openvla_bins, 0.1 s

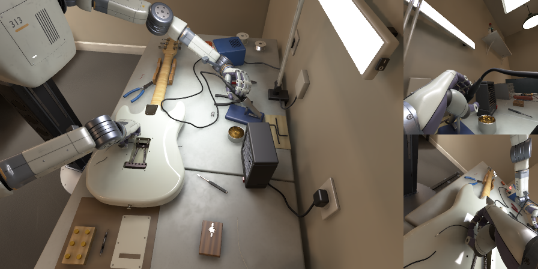R -261 29 809, 1 61 79, 7 -79 61, 0, tips 17 40 106, 20 50 107, 7 44 65, -10 43 58, -21 41 52. L 125 -153 864, -4 95 -31, -52 25 82, 28, tips 15 -24 124, 21 -68 125, 4 -68 125, -13 -68 122, -28 -69 109. Base. Camera 716, 0 -61 -79

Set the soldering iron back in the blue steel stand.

128 128 128 128 128 128 0 128 128 128 128 128 128 128 128 128 128 128 128 128 128 128 128 128 128 128 128 128 56 128 128 128 128 129 128 128 129 128 128 129 128 128 129 128 128 128 128
